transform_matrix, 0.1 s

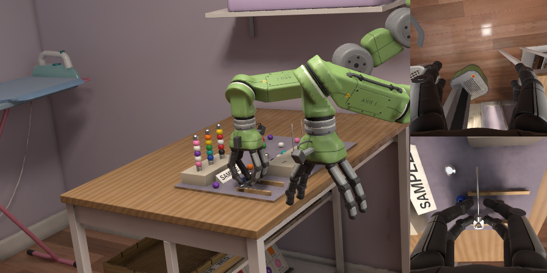R 638 -72 33, 1 2 -100, -90 43 0, 16, tips 18 -16 147, 18 16 147, -18 17 147, -18 -17 147. L 408 435 157, 0 0 -100, 84 -54 0, 126, tips 18 74 147, 18 -74 147, -18 -74 147, -18 74 147. Base. Camera 350 1729 676, 21 -94 -27, -98 -19 -11
right matrix: -0.426 -0.905 0.010 0.638 -0.905 0.426 0.015 -0.072 -0.018 -0.002 -1.000 0.033; gripper: 0.016; thumb: 0.018 -0.016 0.147; index: 0.018 0.016 0.147; middle: -0.018 0.017 0.147; ring: -0.018 -0.017 0.147
left matrix: 0.540 0.842 -0.004 0.408 0.842 -0.540 -0.005 0.435 -0.006 0.000 -1.000 0.157; gripper: 0.126; thumb: 0.018 0.074 0.147; index: 0.018 -0.074 0.147; middle: -0.018 -0.074 0.147; ring: -0.018 0.074 0.147
base: 0.000 0.000 0.000

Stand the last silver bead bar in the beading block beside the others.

right matrix: -0.425 -0.905 0.013 0.638 -0.905 0.426 0.016 -0.072 -0.020 -0.005 -1.000 0.025; gripper: 0.010; thumb: 0.018 -0.012 0.145; index: 0.018 0.010 0.145; middle: -0.018 0.011 0.145; ring: -0.018 -0.012 0.145
left matrix: 0.540 0.842 -0.004 0.409 0.842 -0.540 -0.005 0.435 -0.007 -0.001 -1.000 0.157
